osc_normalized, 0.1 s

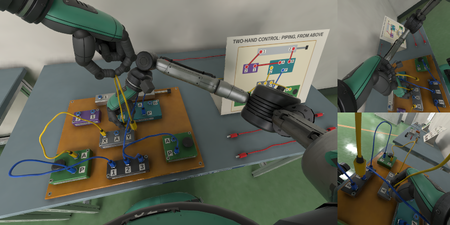R 394 72 892, -29 0 -96, -5 100 2, 4, tips 14 36 124, 25 54 125, 6 56 125, -10 42 56, -22 42 51. L 361 39 1121, 0 0 -100, -40 92 0, 0, tips 17 -39 107, 19 -52 108, 7 -45 63, -10 -43 56, -22 -42 51. Base. Head -11 49. Camera 117 -15 1315, 57 -13 -81, -20 -98 2

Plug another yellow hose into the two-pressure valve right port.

[-0.002, -0.001, -0.007, 0.009, -0.016, 0.000, 1.00, 0.000, 0.000, 0.000, 0.000, 0.000, 0.000, 0.000, 0.000, 0.000, 0.000, 0.000, 0.000, 0.000, 0.000, 0.000, 0.000, 0.000, -0.018, 0.000, 0.000, 0.000, 1.00, 0.000, 0.000, 0.000, 0.000, 0.000, 0.000, 0.000, 0.000, 0.000, 0.000, 0.000, 0.000, 0.000, 0.000, 0.000, 0.000, 0.000, 0.000, 0.000, 0.000]
